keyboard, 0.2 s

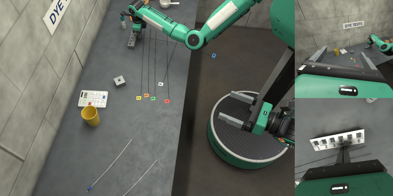R -106 1082 1083, 0 100 0, 20 0 98, 1. L 222 711 389, -86 7 50, 50 28 82, 110. Camera 1963, -5 86 51, 100 6 0

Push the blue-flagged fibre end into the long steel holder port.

R> z2
